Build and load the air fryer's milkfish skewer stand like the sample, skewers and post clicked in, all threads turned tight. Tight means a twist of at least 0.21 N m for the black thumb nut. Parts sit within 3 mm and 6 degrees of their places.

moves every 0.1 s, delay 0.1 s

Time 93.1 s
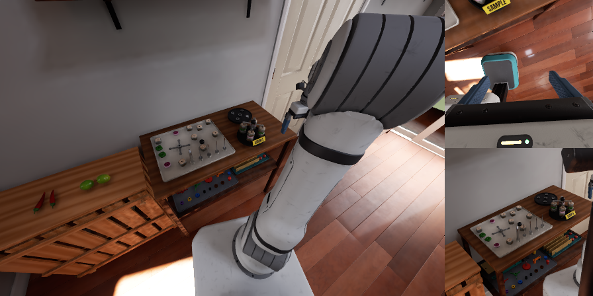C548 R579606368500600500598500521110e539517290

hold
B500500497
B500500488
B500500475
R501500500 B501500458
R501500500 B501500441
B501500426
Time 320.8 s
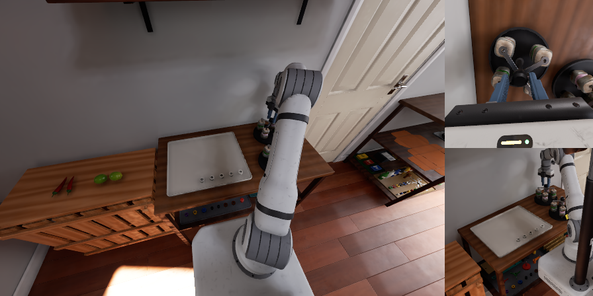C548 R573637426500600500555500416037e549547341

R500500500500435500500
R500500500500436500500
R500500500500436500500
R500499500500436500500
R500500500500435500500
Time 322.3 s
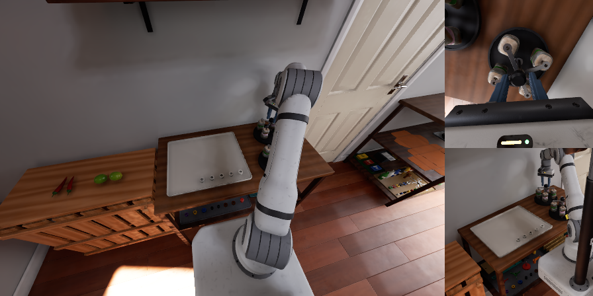C548 R573637426500600500424500565037e549547341

R500500500500493500500
hold
hold
R501499499500500500463
hold
R500500500
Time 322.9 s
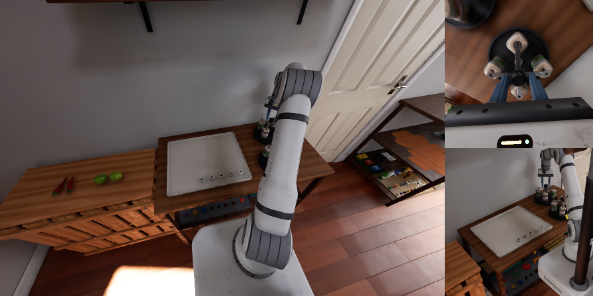C548 R573637426500600500416500555037e549547341

hold
hold
hold
R499500500500506500500
R499500500500527500500
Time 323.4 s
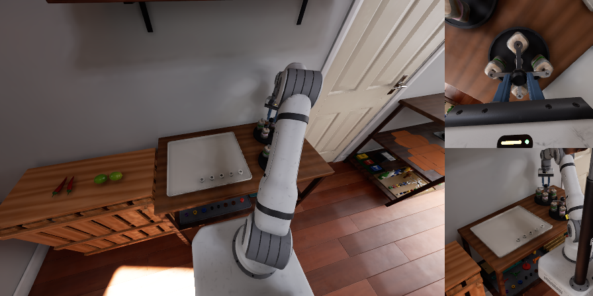C548 R573636426500600500417500555029e549547342

R499500500500549500500
R499500501500562500500
R499500501500565500500
R499500501500565500500
R499500501500565500500
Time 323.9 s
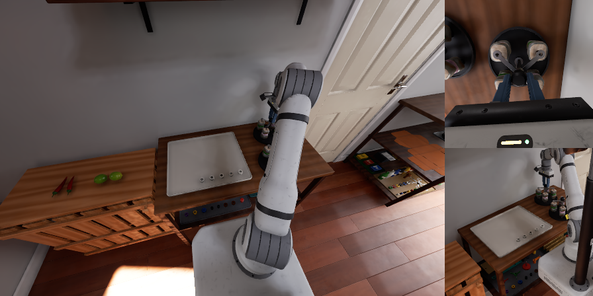C548 R573636426500600500489500599029e549547342

R499500501500565500500
R499500501500566500500
R499500501500566500500
R499500502500565500500
R499500502500565500500
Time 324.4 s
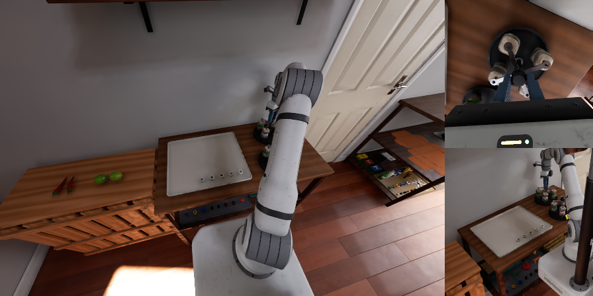C548 R573637426500600500585500553029e549547341

R499500502500565500500
R500500502500565500500
R500500502500565500500
R500500502500565500500
R500500502500565500500
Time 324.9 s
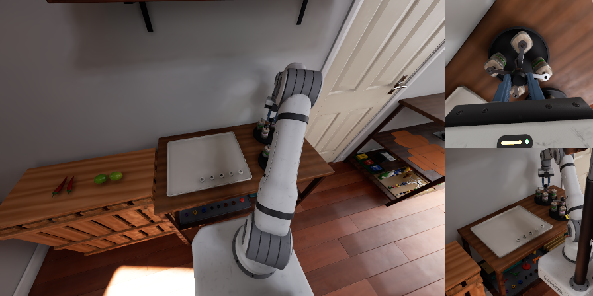C548 R573637426500600500586500448029e549547342

R500500502500565500500
R500500502500565500500
R501500502500565499500
R501500501500565499500
R501500501500566499500
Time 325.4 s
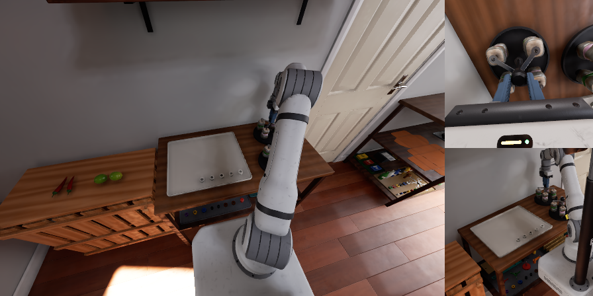C548 R573637426500600500481500402029e549547342

R501500501500566500500
R501500501500565500500
R500500501500564500500
R500500501500564500500
R500500500500559500500
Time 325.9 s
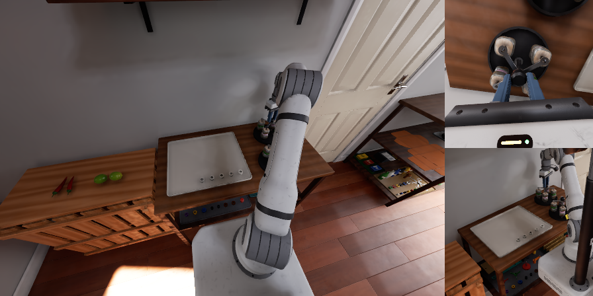C548 R573637426500600500404500474029e549547342

R500500500500538500500
hold
hold
R500500500500500500510
R500500500500500500508
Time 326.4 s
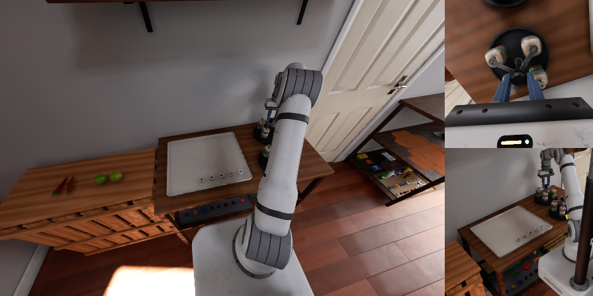C548 R573637426500600500400500507029e549547341

hold
hold
R500500500
R500500500500485500500
R500500500500461500500
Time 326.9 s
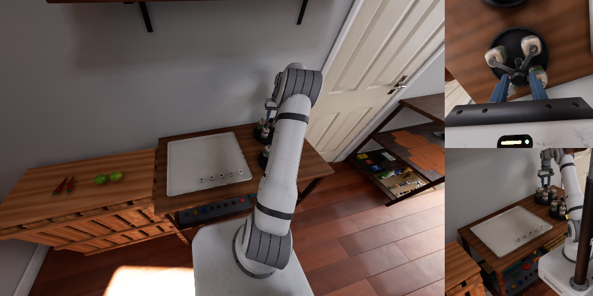C548 R573637426500600500400500506037e549547341

R500500500500443500500
R500500500500437500500
R500500500500436500500
R500500500500435500500
R500499500500435500500
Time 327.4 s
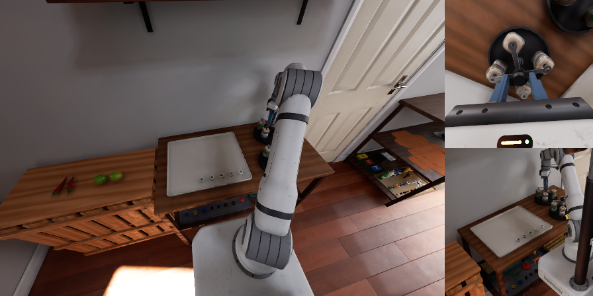C548 R573637426500600500449500414037e549547342

R500499500500436500500
R500500499500436500500
R500500499500436500500
R500500500500436500500
R500499500500436500500
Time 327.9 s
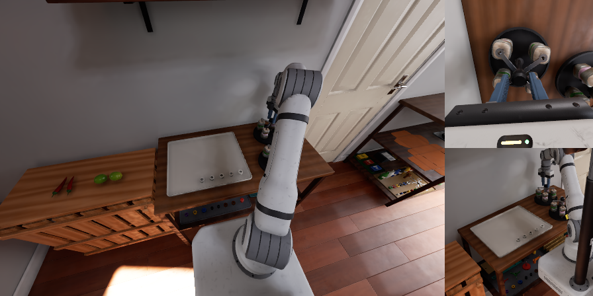C548 R573637426500600500554500416037e549547341

R500500500500435500500
R500500500500435500500
R500500500500436500500
R500500500500436500500
R500500499500436500500
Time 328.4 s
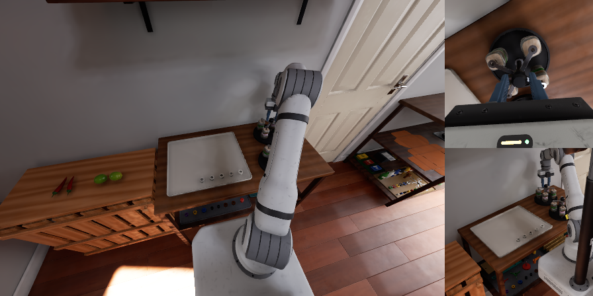C548 R573637426500600500600500500037e549547341

R500500499500436500500
R500499500500436500500
R500499500500435500500
R500500500500435500500
R500500500500436500500
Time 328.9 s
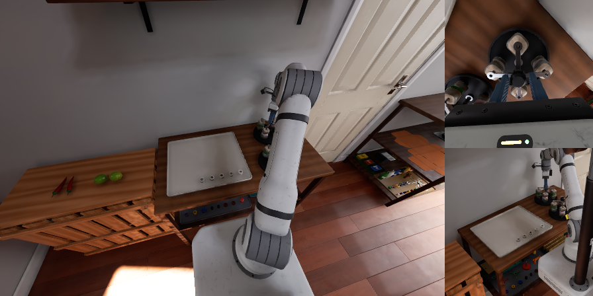C548 R573637426500600500544500590037e549547342

R500500500500436500500
R500500500500436500500
R500500499500436500500
R500499500501436500500
R500499500501451500500
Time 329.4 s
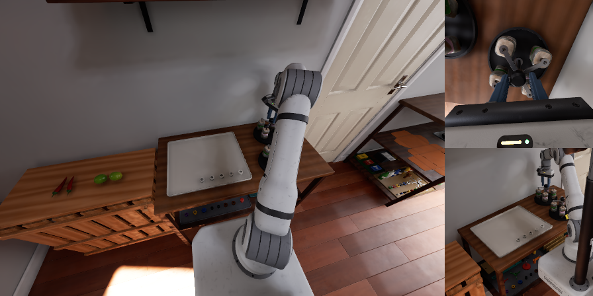C548 R573637426500600500440500580037e549547342

R500500500500475500500
R500500500500493500500
R500500500
hold
hold
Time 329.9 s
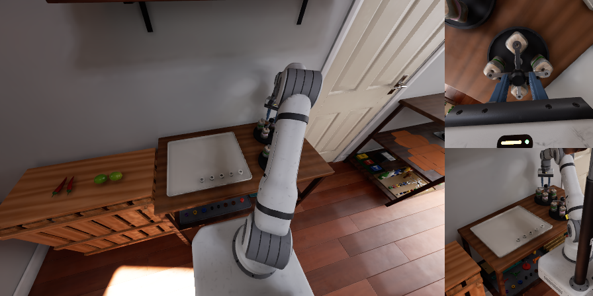C548 R573637426500600500417500556037e549547341

R500500500500500500463
hold
hold
hold
hold
R499500500500514500500
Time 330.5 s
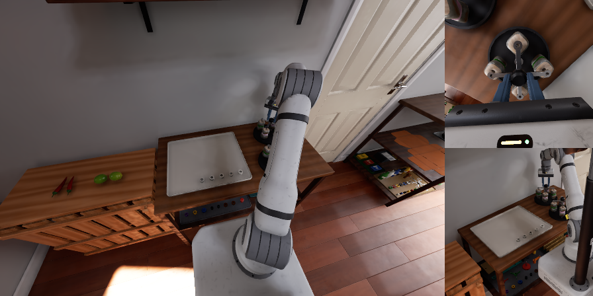C548 R573637426500600500417500556029e549547341

R499500500500536500500
R499500500500553500500
R499500501500560500500
R499500501500561500500
R499500501500560500500
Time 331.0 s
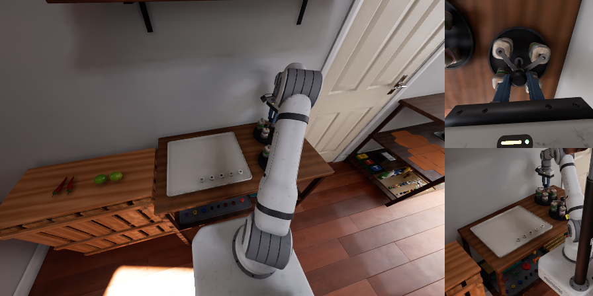C548 R573637426500600500484500599029e549547342

R499500501500560500500
R499500501500560500500
R499500501500560500500
R499500502500560500500
R499500502500561500500
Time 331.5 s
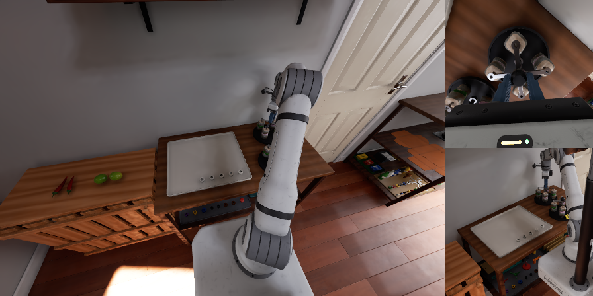C548 R573637426500600500569500573029e549547342

R499500502500561501500
R499500502500560501500
R499500502500560500500
R500500502501560500500
R500500502501560500500
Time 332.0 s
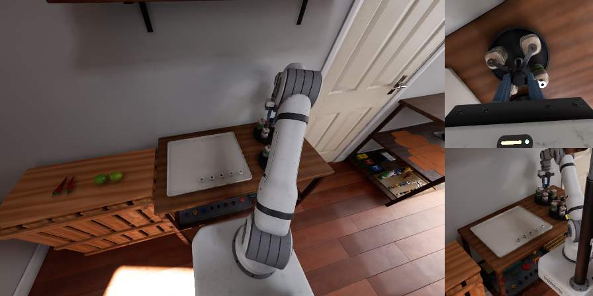C548 R573637426500600500598499479029e549547342

R500500502501560500500
R500500502501561500500
R500500502501561500500
R501500502500560500500
R501500502500550500500
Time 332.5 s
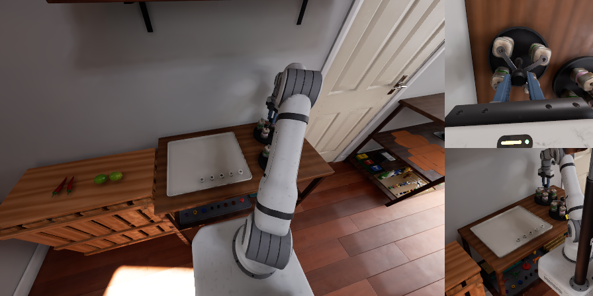C548 R573637426500600500533500405029e549547342

R501500501501536500500
R501500501500525499500
R501500501500520499500
R501500501500519500500
R501500501500519500500
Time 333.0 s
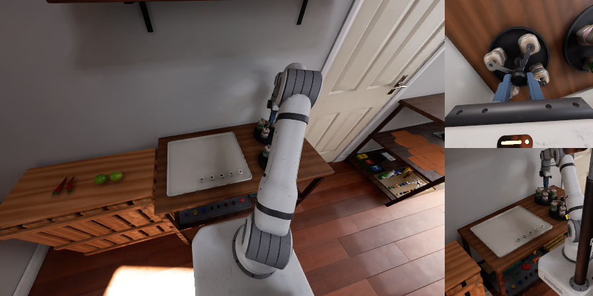C548 R573637426500600500480500402029e549547342

R501500501500517500500
R500500500500497500500
hold
hold
hold
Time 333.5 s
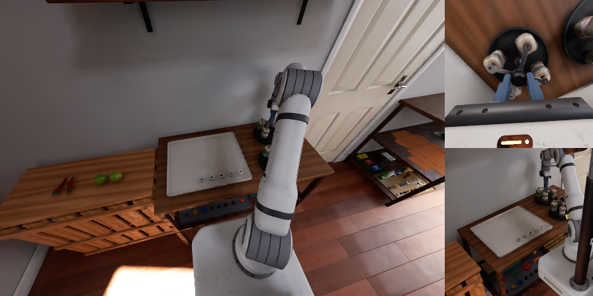C548 R573637426500600500473500404029e549547342

hold
R500500500500508500500
R500500500500515500500
R500500500500513500500
hold
R500500500
